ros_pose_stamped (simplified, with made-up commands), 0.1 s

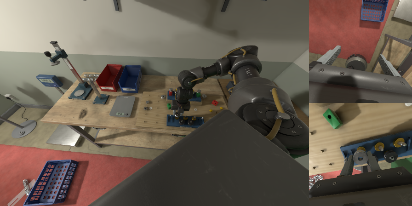R 340 -386 86, 1 0 -100, -62 -79 -1, 39. L 447 759 215, 1 0 -100, 79 -61 1, 110. Base. Head -32 52. Camera 89 -40 696, 54 -33 -78, -54 -84 -1
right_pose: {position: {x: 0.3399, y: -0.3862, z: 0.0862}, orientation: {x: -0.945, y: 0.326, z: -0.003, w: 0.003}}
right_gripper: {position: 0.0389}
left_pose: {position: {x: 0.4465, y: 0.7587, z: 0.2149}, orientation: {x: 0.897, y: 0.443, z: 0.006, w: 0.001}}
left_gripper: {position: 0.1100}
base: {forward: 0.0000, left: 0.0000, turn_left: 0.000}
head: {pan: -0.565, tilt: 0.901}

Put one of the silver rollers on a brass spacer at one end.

right_pose: {position: {x: 0.3396, y: -0.3876, z: 0.0852}, orientation: {x: -0.945, y: 0.326, z: -0.003, w: 0.002}}
right_gripper: {position: 0.0283}
left_pose: {position: {x: 0.4466, y: 0.7586, z: 0.2154}, orientation: {x: 0.897, y: 0.443, z: 0.007, w: 0.001}}
